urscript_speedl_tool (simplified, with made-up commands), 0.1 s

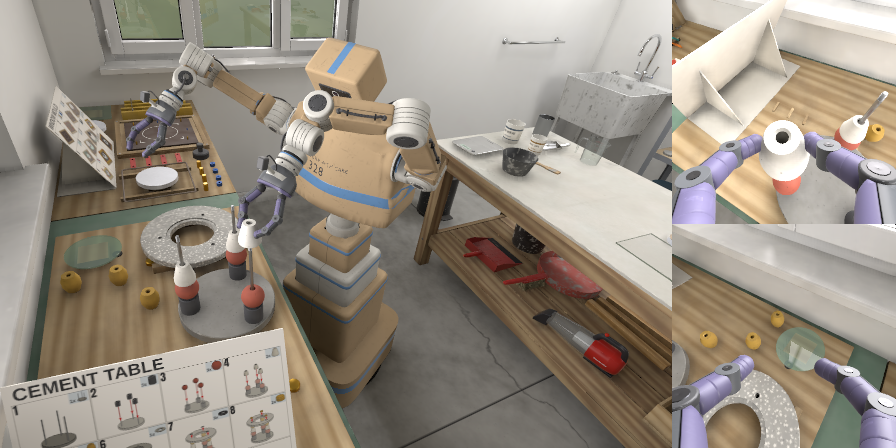R -505 531 1025, -43 64 -64, -83 0 56, 52, tips 0 -34 146, 0 34 146. L -141 530 698, -44 64 -62, -82 0 58, 32, tips 0 24 145, 0 -25 146. Base. Camera 1634, 5 59 81, 100 -8 0

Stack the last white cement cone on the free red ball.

right: speedl(in_tool([0.000, 0.000, 0.000, 0.00, 0.00, 0.00]), a=5)
right: rq_move(150)
right: set_thumb([0.000, 0.000, 0.000])
right: set_index([0.000, 0.000, 0.000])
left: speedl(in_tool([-0.035, 0.001, 0.033, 0.00, 0.00, 0.00]), a=5)
left: rq_move(220)
left: set_thumb([0.000, 0.000, 0.000])
left: set_index([0.000, 0.000, 0.000])
set_base([0.000, 0.000, 0.00])
